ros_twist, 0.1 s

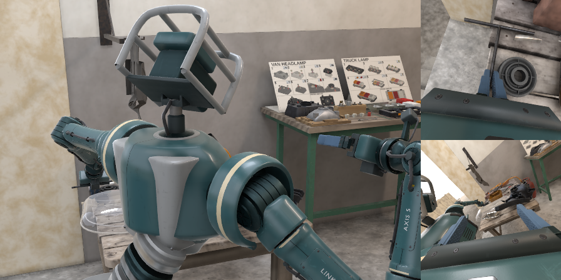R 296 -250 412, 25 96 -13, 88 -28 -38, 110. L 222 836 18, 21 53 -82, 92 -40 -2, 7. Base. Camera -555 -800 694, 63 74 -26, 76 -65 -2

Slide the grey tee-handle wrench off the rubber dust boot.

right_twist: {linear: {x: 0.000, y: 0.000, z: 0.000}, angular: {x: 0.00, y: 0.00, z: 0.00}}
right_gripper: {position: 0.110}
left_twist: {linear: {x: 0.045, y: -0.017, z: -0.004}, angular: {x: 0.00, y: 0.00, z: 0.00}}
left_gripper: {position: 0.000}
cmd_vel: {linear: {x: 0.000, y: 0.000}, angular: {z: 0.00}}
